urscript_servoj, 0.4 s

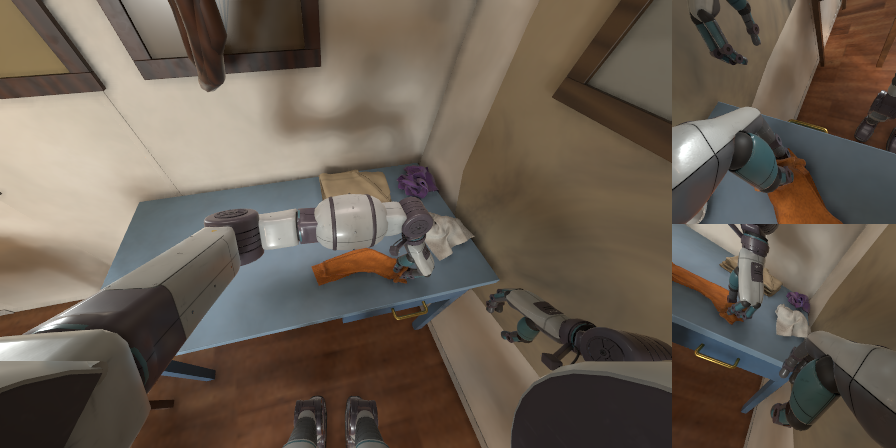R joints -32 17 38 139 45 -73 -13, 270 -445 902, 0 1 -100, 100 3 0, 46, tips 21 25 153, 30 91 155, 6 91 155. L joints 63 7 -87 91 67 -75 -35, 444 -224 838, 14 29 -95, 43 84 33, 1, tips 21 -43 154, 30 -63 155, 6 -64 155. Torso joints 568. Base. Head 0 52. Camera 103 0 1541, 61 0 -79, 0 -100 0
servoj([-0.5633, 0.2882, 0.6702, 2.4179, 0.7843, -1.2699, -0.2205]) # right
rq_move(157) # right
set_thumb([0.021, 0.025, 0.153]) # right
set_index([0.030, 0.091, 0.155]) # right
set_middle([0.006, 0.091, 0.155]) # right
servoj([1.0956, 0.1198, -1.5178, 1.5884, 1.1630, -1.3024, -0.6153]) # left
rq_move(253) # left
set_thumb([0.021, -0.043, 0.154]) # left
set_index([0.030, -0.063, 0.155]) # left
set_middle([0.006, -0.064, 0.155]) # left
set_torso([0.568])
set_base([0.000, 0.000, 0.0000])
set_head([0.0011, 0.9085])

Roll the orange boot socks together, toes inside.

servoj([-0.5630, 0.2885, 0.6696, 2.4182, 0.7826, -1.2710, -0.2197]) # right
rq_move(156) # right
servoj([1.0266, 0.2066, -1.4257, 1.6041, 1.2863, -1.1837, -0.7705]) # left
rq_move(255) # left
set_thumb([0.023, -0.065, 0.147]) # left
set_index([0.029, -0.050, 0.150]) # left
set_middle([0.006, -0.059, 0.152]) # left
set_base([0.000, 0.000, 0.0002])
set_head([0.0031, 0.9085])
